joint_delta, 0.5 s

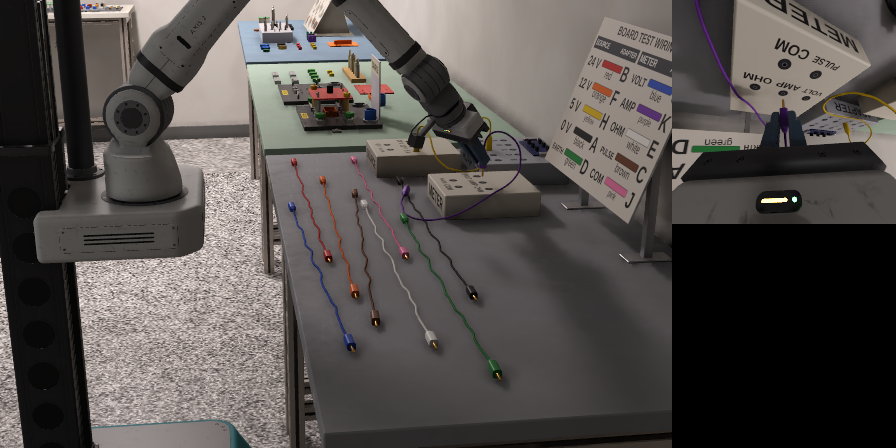R joints 9 34 103 70 24 -99, 714 -15 103, 57 30 -77, -48 88 -1, 11. Torso joints 462. Base. Camera 218 -1826 590, 11 94 -32, 99 -12 -1

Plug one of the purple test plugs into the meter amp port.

R499512498522496477489 B500500500
